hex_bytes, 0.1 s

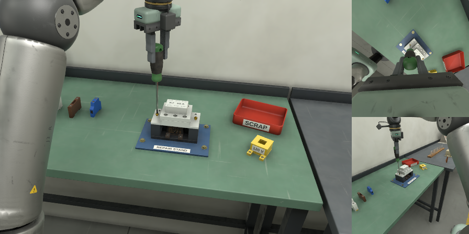R -35 295 751, -1 100 0, 71 1 70, 31. Camera 535, 2 54 84, 100 -4 0

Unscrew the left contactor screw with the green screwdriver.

8087FE7FF80381A51CCC7
